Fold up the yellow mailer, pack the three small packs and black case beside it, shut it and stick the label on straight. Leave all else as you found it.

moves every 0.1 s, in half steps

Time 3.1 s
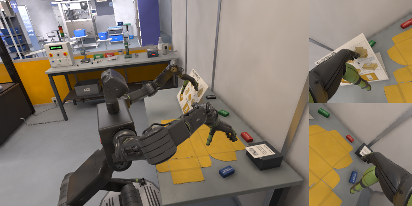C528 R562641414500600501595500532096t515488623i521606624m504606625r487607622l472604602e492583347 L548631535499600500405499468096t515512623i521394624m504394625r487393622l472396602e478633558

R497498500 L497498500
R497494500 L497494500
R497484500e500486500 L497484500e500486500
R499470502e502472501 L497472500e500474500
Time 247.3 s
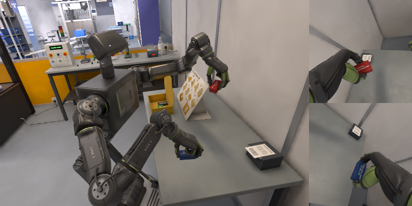C528 R521638392500600500600500503062t515509625i524585625m506586625r490543556l478542551e449621344 L564585446499600501423499564030t515477624i523432626m507432625r490457556l478458551e533581526

B465536532
B460541537
B457544539
B456544540
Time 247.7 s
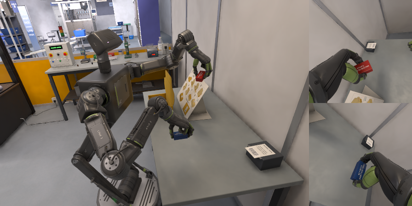C528 R517637429500600500599500515062t515509625i524585625m506586625r490543556l478542551e451621368 L554584487500600500416500555030t515477624i523432626m507432625r490457556l478458551e516581559

B458542539
B462539536
B468533530
B475526523
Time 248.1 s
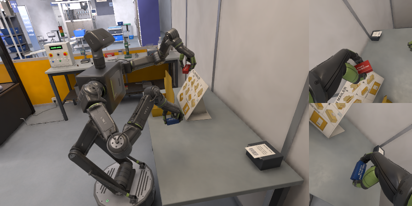C528 R510637460500600499597500525062t515509625i524585625m506586625r490543556l478542551e451621392 L540584522500600500411500546030t515477624i523432626m507432625r490457556l478458551e495581588

B484516515
B493508507
B496507506
B492516512
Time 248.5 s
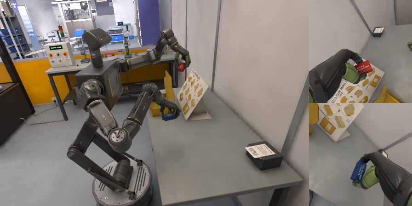C528 R508638468500600500596500528062t515509625i524585625m506586625r490543556l478542551e450621400 L536584530500600500410500543030t515477624i523432626m507432625r490457556l478458551e489581596

B485528521
B479539529
B474548536
B470553540
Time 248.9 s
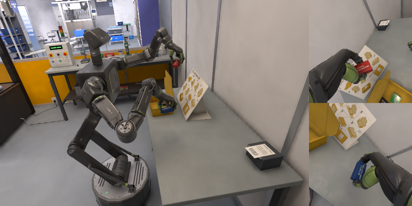C528 R504637494500600500593500536062t515509625i524585625m506586625r490543556l478542551e453621421 L527584559500600500406500535030t515477624i523432626m507432625r490457556l478458551e474581621

B469555541
B470554541
B472550538
B476543534
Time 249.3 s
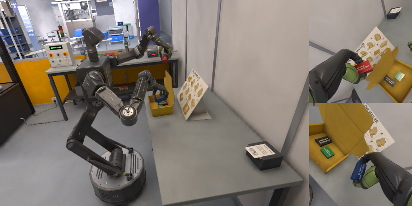C528 R494637530500600499588501547062t515509625i524585625m506586625r490543556l478542551e452621451 L509584598500600500403500524030t515477624i523432626m507432625r490457556l478458551e450581652

B481535527
B486525519
B493513510
hold
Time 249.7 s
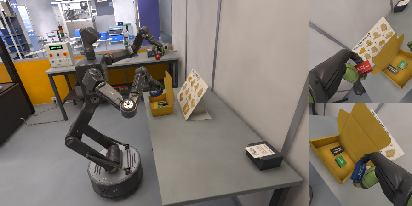C528 R487637549500600499585501552062t515509625i524585625m506586625r490543556l478542551e450621466 L498584617500600499402500518030t515477624i523432626m507432625r490457556l478458551e436581666

hold
hold
hold
hold
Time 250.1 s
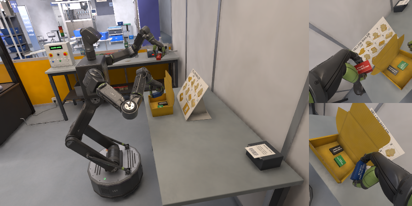C528 R489638547499600500585501552062t515509625i524585625m506586625r490543556l478542551e451621466 L499584614499600500402499518030t515477624i523432626m507432625r490457556l478458551e436581666

Li499514495m498513495
hold
hold
hold
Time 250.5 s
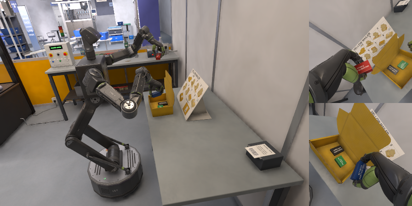C528 R488637548500600500585500552062t515509625i524585625m506586625r490543556l478542551e451621466 L498584616500600500402500518030t515477624i524432625m506432625r490457556l478458551e436581667

R497498500500498500500
R494504508500486500500
R493514515500472500500
R495518516500464500500
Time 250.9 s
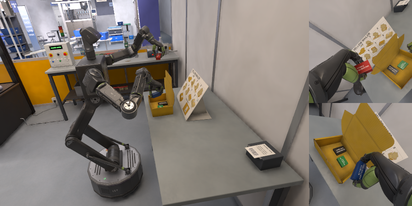C528 R487639549500600500579501561062t515509625i524585625m506586625r490543556l478542551e450621466 L499584615500600500402500518030t515477624i524432625m506432625r490457556l478458551e436581667

R495518516500464500500
R493518515501464498500
R492518516501464498500
R492518516500466500500
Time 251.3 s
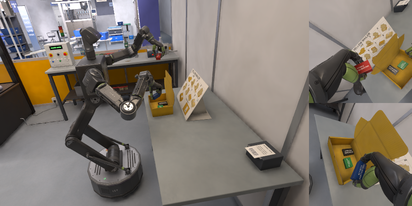C528 R487643552500600500562500578062t515509625i524585625m506586625r490543556l478542551e449623465 L499584615500600500402500518030t515477624i524432625m506432625r490457556l478458551e436581667

R493518518500466500500
R493518518502464501500
R493518518502464501500
R493518515500464500500
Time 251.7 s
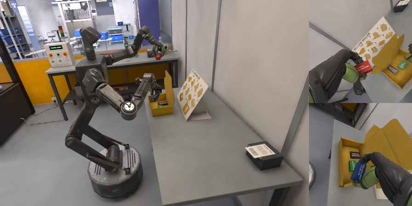C528 R486648556500600500537500593062t515509625i524585625m506586625r490543556l478542551e450624467 L499584615500600500402500518030t515477624i524432625m506432625r490457556l478458551e436581667

R493518515501464498500t505541490
R492516516501466498500
R492518516500466500500
R495518516500464500500 Lt502472491i498513496
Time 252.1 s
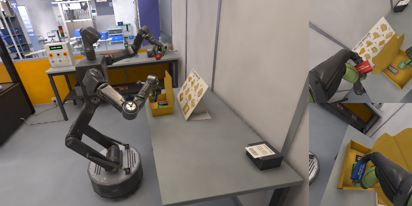C528 R484653560500600500511500599062t516509625i524586625m506586625r490543556l478542551e451625471 L499584615500600500402500518030t515477624i524432625m506432625r490457556l478458551e436581667

R495522516500464500500
R496536515500468500500
R499554514500472500500t502541490i498478497
R501570508500482500500
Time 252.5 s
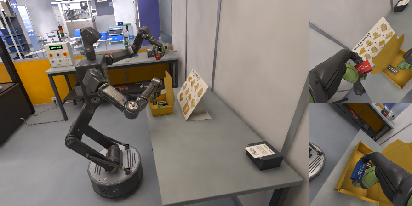C528 R484660563500600500489500599062t516509625i524586625m506586625r490543556l478542551e453628476 L499584615500600500402500518030t515477624i523432625m505432625r490457556l478458551e436581667

R505576504
R503568500
R500552500
R500540500
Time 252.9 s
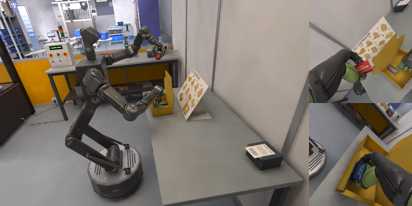C528 R485676564500600500484500599062t516509625i523586625m506586625r490543556l478542551e450633478 L499584615500600500402500518030t515477624i523432625m505432625r490457556l478458551e436581667

R498532499
R498516499
hold
hold
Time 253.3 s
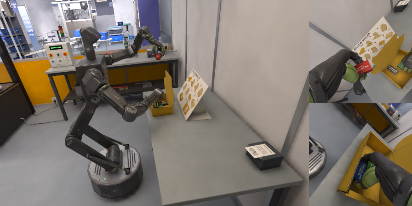C528 R485681564500600500484500599062t515509625i523586625m506586625r490543556l478542551e449635479 L499584615500600500402500518030t515477624i523432625m505432625r490457556l478458551e436581667

R497502500500498500500t500521498i499489500m500490499 L493536477496494499500
R497496500t501500500i500499500m500499500 L488572451492490501500
R498472499t500498500i500502500m500502500 L485588439490488502500t501473491
R498440499t500496500i500504500m500504500 L483578435489486501500
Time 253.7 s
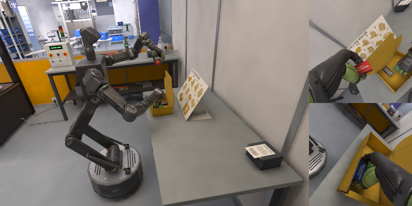C528 R485679564500600500483500599065t516506625i523587625m506586625r490543556l478542551e449634479 L497597607499600495401500512030t515477624i523432625m505432625r490457556l478458551e437589666

R496414499t500490499i500510500m500510500r500499502l500499501 L481568425487484500500m500512496
R492406494500502500500t500491499i500509500r500497503l500500503 L478556416484482500500
R496416466500512500500t500496500i500503500m500503500r500499505l500499503 L478550410484482500500
R503436436500522500500t499501500i500498500r500499503l501498506 L479548411484482500500
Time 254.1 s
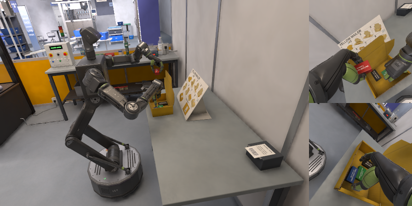C528 R485661561501600500486500599083t516498624i523596626m506595625r490541559l478541553e452628475 L493610589501599485400500499030t514477624i523432625m506432625r490457556l478458551e441598659

R511460411499528502500r500500502e471468425 L482564424487484500500m500513495
R515480399499532502500t500502500m501499500r500501504l500500503e459468418 L485582442490488500500
R518488396500534500500r500500504l500500502 L489594460493492499500e494554485
R518488396500534500500 L490598471494494501500e488554493
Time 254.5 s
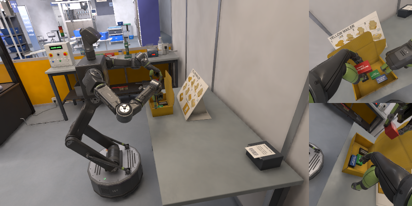C528 R488656540500600500510500600078t515500624i523593626m506593625r490541563l478540558e443621458 L490627575503597477401500489030t514477624i523432625m506432625r490457556l478458551e443608652

R519486397500534500500 L492600478496494499500
R519488397500534500500r500499501l501500501 L492600478496494499500
R519488394499534502500r500499501 L493602477496494499500
R517488403497532500500 L496598479496494499500
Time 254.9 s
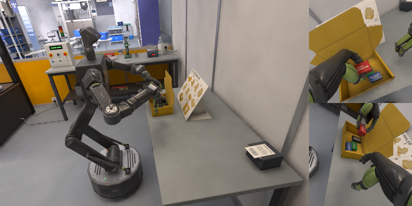C528 R492654520500600501532499595078t515500624i523593626m507593625r490540565l479539559e431613444 L489647570503597475401500486030t514477624i523432625m506432625r490457556l478458551e439621649

R511492442498520499500r500500501 L500594487t503471491i499514497m500514495e479544491
R502496481 L505586497498498499500t504467489i499516496m499516494e481534495
L507572503t504464487i498518495m499518493e483530496
L505556504t505462485i497519493m499519492e485524496
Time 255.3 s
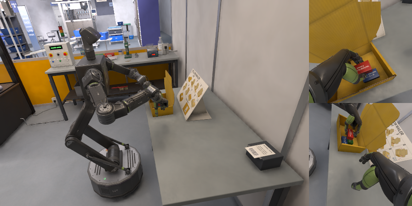C528 R494653509500600500543500590078t515500624i523593626m507593625r490540566l479539560e427610440 L490668568504596473401500483030t514477624i524432626m506432625r490457556l478458551e434629648

L502542501498500499500e490516497
L498532499t504469490i498515495m499515494
L497518500t504473491i499513496m499513495
hold
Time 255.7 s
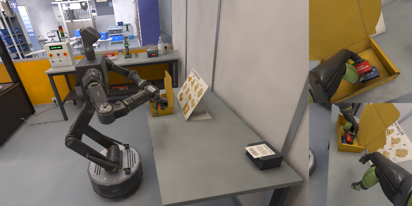C528 R494653510500600500543500590078t515500624i523593626m507593625r490540566l479539560e427610440 L491676568505596473401500483030t514477624i523432625m506432625r490457556l478458551e433632647

Lt504469489i499515495m500515494
Lt504465488i498517495m500516494
Lt505462485i498519494m499518492
hold
R499498504
hold
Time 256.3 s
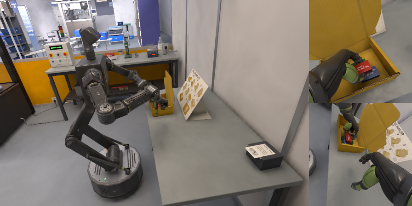C528 R494653510500600500543500590078t515500624i523593626m507593625r490540566l479539560e427610441 L491676568505596473401500483030t514477624i524432625m506432625r490457556l478458551e433632647

hold
hold
R495454516501508498500 Lt502480495i498510498m500509497
R492410529503514500500 L499496502t500501500i500501500m500501500
R491392534501516498500 L497472503t500502500i500498500m500498500
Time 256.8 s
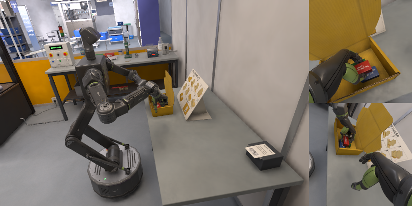C528 R493644513500600501547499588078t515500624i523593626m507593625r490540566l479539560e428608441 L491676568505596473401500483031t514478624i524432626m506431625r490457556l478458551e433632647

R489394535501516498500 L496444502t500504500i500496500m500496500
R489394535504516498500 L490424502500502500500t500506500i500491500m500491500r500501502l500501501
R489394535504516498500 L485422506503508500500t501506500i500492500m500492500r501503503l501503503e518464512
R489394535503516500500 L482444516507518498500t501503500i500495500m500496500r500501505l501502505e510464526
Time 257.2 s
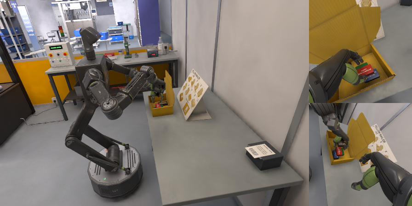C528 R492621520502600503558497582078t515500624i523593626m507593625r490540566l479539560e435605444 L489662568504596473401500486045t514484624i524424626m506424625r490458557l478460552e435627649

R488394537501518498500 L484468526508528496500t501500500r500501504e497470539
R486400546503522497500 L489486530508534496500r500499505l500500502
R485412557503526497500 L490492531508534496500t500499500r500501505l500499503
R481436567504530495500 L489494530508534496500t500499500
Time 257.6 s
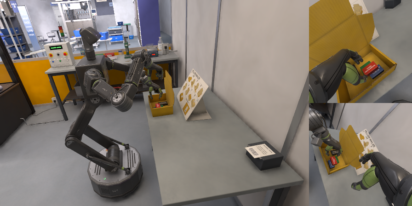C528 R489601529504600504570494571078t515500624i523593626m507593625r490540566l479539560e448599453 L487658574501598479400503509047t515484624i524423626m506423625r490459563l478461556e434621658

R479458573504534495500 L489494530508534496500r500500502
R478480575504536495500 L489494530508534496500r500500501l500500501
R478494575504536495500e546472563 L489494530508532496500
R477504576505536494500e539458560 L489494530507532495500l500501501
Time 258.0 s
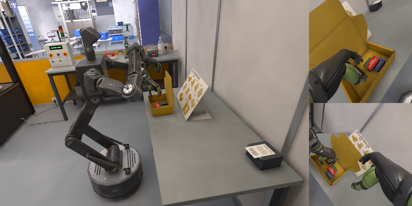C528 R485596545509600504586490551078t515500624i523593626m507593625r490540566l479539560e459593466 L485657580499599485406504533046t515484624i524423626m506423625r490460566l478460558e430617666

R477514576505536494500e536450563 L490494528507534495500e488484518
R477530576504536495500e533446568 L489494530508534493500e482476532
R477542576502536494500e528442577 L489494530506534492500l501500501e481470533
R478556575502536494500e525444587 L489492530505534491500
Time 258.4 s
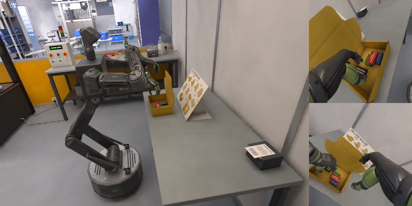C528 R481602561514599503596485526078t515500624i523593626m507593625r490540566l479539560e467581481 L483656587501600491418506556046t515484624i524423626m506423625r490460566l478461559e426611672

R480564569502534494500e519452590 L489496530505532494500
R486542543501522496500e511470563 L489494530505532494500
R494514513501508498500 L490494525505532494500
L493494512504520495500
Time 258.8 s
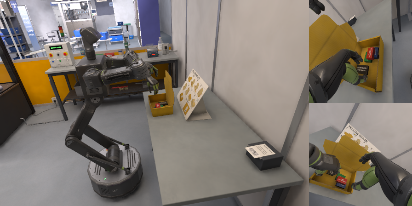C528 R479611571518598501598482509078t515500624i523593626m507593625r490540566l479539560e469574494 L481655594504600494434508575046t515484624i524423626m506423625r490460566l479461560e422607678

hold
hold
hold
hold
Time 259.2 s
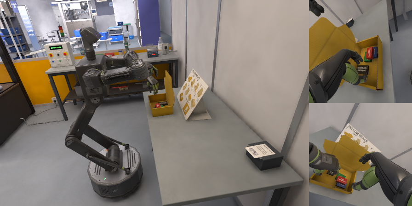C528 R479611570517598502598482510078t515500624i523593626m507593625r490540566l479539560e469574494 L481655594505600494436507577046t515484624i524423626m506423625r490460566l479461560e421607678

hold
R497498497
R498498496 L498498499
hold
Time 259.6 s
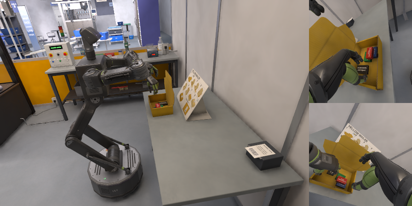C528 R479611570517598502598483510078t515500624i523593626m507593625r490540566l479539560e469575494 L481655594505600494436507577046t515484624i524423626m506423625r490460566l479461560e421607678

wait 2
Rt505503501i501503499
Rt532522500i501514496m500509500r500499505l500499501
Rt554548487i502535485m499526498r498509534l499500516
Rt551571468i502539479m498549485r494551554l492520539
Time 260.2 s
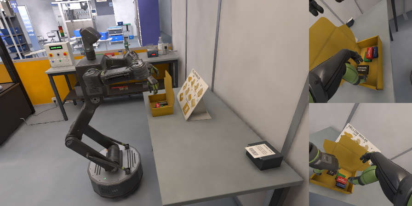C528 R479611570517598502598483510072t546518625i524608621m507603626r490539575l479538563e469575494 L481655594505600494436507577046t515484624i524423626m506423625r490460566l479461560e421607678

Rt518579454i502534478m498545482r493595533l482563538
Rt488562460m498529483r494596498l481578514
Rt485533477i501509491m499513489l486564487
Rt486514491m500507493r499520484l496526485
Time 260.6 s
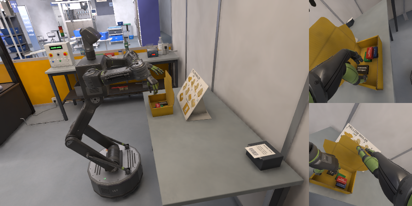C528 R479611570517598502598483510034t565596579i527642600m504648608r483634608l461605600e469575494 L481655594505600494436507577046t515484624i524423626m506423625r490460566l479461560e421607678

Rt493505498i500502497r500505494l500509491
Rl501504496 L504502495502506494500t500488500i500512500m500512500
Ri500503497 L516506493504516485500
Rt498501500 L524508489505522478500t500489500i500513500m500512500
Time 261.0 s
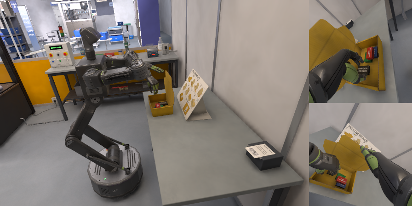C528 R479611570517598502598483510028t555604574i526642600m505653602r482644598l460623585e469575494 L483656593509599495441509580029t515476624i524431626m506432626r490460566l479461560e422607677

Rt501500500i500503497 L527510489503524477500t500497500
Ri500502497l500500499 L528510491503526477500t500497500i500504500m500504500
L528508491505526475500t500497500
R516498505l500500499e497488500 L529514490505524475500t500500499i499502500m500501500
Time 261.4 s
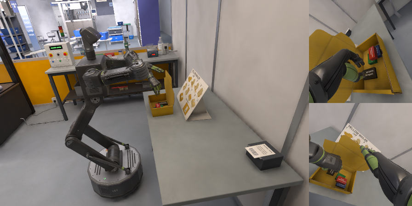C528 R479611570517598502598483510029t556604574i526643598m505653602r482645597l460623585e469575494 L490658591525597495460515590018t515471624i524438626m506438625r490460566l479461560e424609675

R547500518t499500500i500501498e496478502 L529528490505524475500t500495499i499504499m500503499r500500499l500500499
R571500527i500501498e499488507 L522548492504520483500t500498500i500501500m500501500r500500501l500501500
R580500529501500498500i501502497l500500501e503504515 L511568496503510490500t500495499i500502499m500503499r500500499l500500499
R565512525i501502497 L504570498501504496500t501491498i499504499m500504499r500500497l500500498
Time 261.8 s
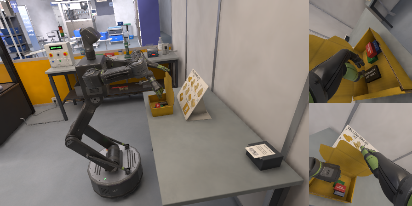C528 R490611575517599502598483510028t555604574i526641600m505653602r483645597l460623584e469572495 L495666590536593493474517595013t515468624i524440625m506440625r490460566l479461559e425613672

R539534516 L498564499t500500501i500498500m500499500r499500500l500499500
R505544507501500496500 L498548499r500500501l500500501
R478540498501500493500 L497538497i501496501
R459530493502500488500 L496526499
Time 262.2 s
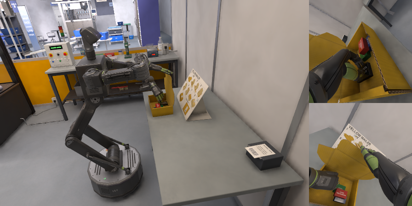C528 R495619578520598502598480510028t555604574i527641600m505653602r483645597l460623585e470577497 L496678590538592492475518595009t513463623i524439625m506439625r490460566l478461559e425618670

R454522491503500487500 Lt503506501
R454520491502500488500i500502497e501504508 Lt504507502
R454520491500500487500 Lt505508502
R452524489500500487500i500501498 Lt505509502
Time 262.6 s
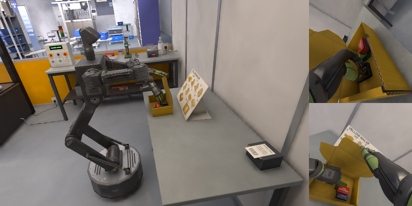C528 R486623576530595504595469509029t555604574i527643598m505653602r483645597l460623585e471579498 L496678589538592492475518595009t512463623i524439625m506439625r490460566l478461560e425618670

R454532491501500486500i500501497e503508525 Lt506510502
R455536492500500484500i500501497e504496534 Lt507510503
R457538493500500484500i500500498e503492544 Lt507511503
R459542493501500483500i499497501r500499501e502504551 Lt508511503
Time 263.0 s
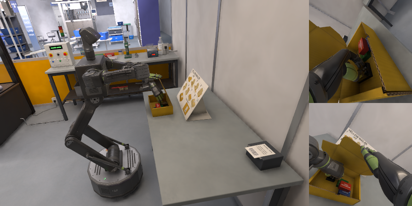C528 R476630574543590505590457509030t555604574i527644596m505653602r482645597l460623586e471579506 L496678589538592492476518595010t512464623i524440625m506439625r490460566l478461560e425619670

R462546493501500480500i500499498e499498568 Lt509512503i500498500
R467550494500500482500i500498499r500499502e491474588 Lt509513503
R473548496500500487500i501501496e477452605 Lt510513504i500498501
R484548497499500494500i501504495e480474579 Lt510514504
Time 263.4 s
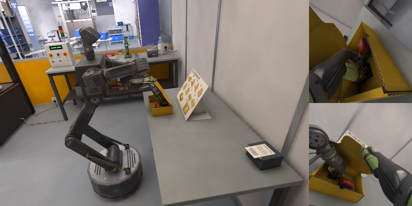C528 R470638573555583506583445508030t555604574i526643595m504655601r482647595l460623586e469574524 L496678589539592493476518595011t513464623i524438625m506439625r490460566l478461560e425618670

R504550498i500499501m500498502e497516526 L495524503t511515504i500501500
R524550502498500509500i500499504r501495507e507530488
R543542504m500496505r501493509l500500499e511522468 Lt512517503
R555534506r502492510e511518458
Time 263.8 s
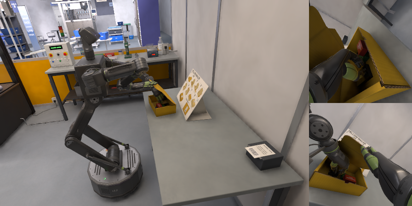C528 R471645573558581506581442508031t555604574i527644594m504655600r481650592l459623585e469578526 L496678590539592493476518595014t511467624i524439625m506439625r490460566l478461560e425618670

R558530508t501500500m500497503r503492510l501500500e512522450 Lt516513502
R561532508498500512500t499500500i499499502m500496504r502491510e510524449 Lt518511502
R563524508i499498503r502492508e509524448 Lt519510502
R560518505i499497504r501493508e506526451 Lt520509502
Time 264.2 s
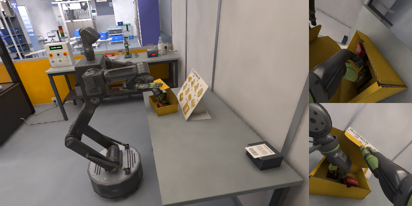C528 R483650576557582506581442509032t556603574i527646594m505655599r483645597l460623585e471583519 L496678590539592493476518595016t511470624i524439625m506439625r490460566l478461560e425618670

R559518504t499501500i499496505m499496505e505530453 Lt520509501
R554520503r500496504e504530460 Lt520508501
R551522500499502507500m497496505r499496503e502532463 Lt520508501
R540518499m496495507r499500500e501526470 Lt521508501
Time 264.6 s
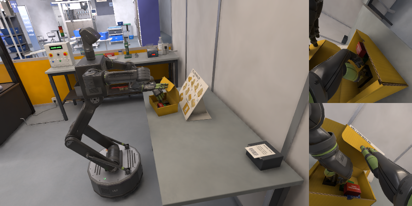C528 R493653578557582506582443509031t555604574i527644596m506657597r484639603l461623585e472589512 L497678590540592493476517595015t513469624i524439625m506439625r490460566l478461560e425618670

R521512496t501500500m497494508r499504496
R489502494m497493509r499506494e499516489
R455490489m498493508e500526482 Lt520507501
R435478485t498501500e499520492
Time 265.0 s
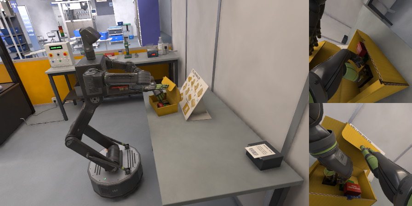C528 R493653577556583506582444509030t556604574i526642598m503655600r483644599l461623585e472594509 L497678590539592493476517595015t514469624i524439625m506439625r490460566l478461560e425618670

R433464487t500499500i500500499m500495506e500502503
R445452479t499500500i501501498m502495505e500488497 Lt519506501
R459446462t498501500i501502498e502472476 Lt519506502
R476448434500500500500t498501500m502499500e499464448 Lt518506502
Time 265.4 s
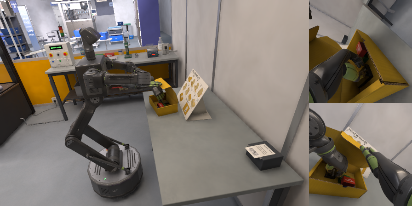C528 R479644572555583506583445508027t556604574i527643597m503648608r482645598l461623585e472592507 L497678590539592493476517595015t514468624i524439625m506439625r490460566l478461560e425618670

R495460408502500501500t495502500m501504495e491460410 Lt518506502
R518476399509500505500t499500500m501505495e478466369 Lt517506501
R544484404519498508500t501499500m500504496e455466340
R560494420528498510500t503499500m500502498e436478337 Lt517506501
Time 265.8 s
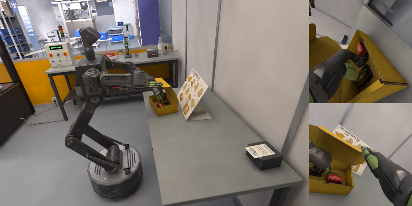C528 R481638555553584510584446506028t553605574i527644597m504652603r482645598l461623585e467584481 L497678590539592493476517595015t514468625i524439625m506439625r490460566l478461560e425618670

R567498433534496512500e419490352 Lt516506501
R569502443536496513500e416496372
R570504446536496513500e419504403
R571502447534496512500 Lt516505500
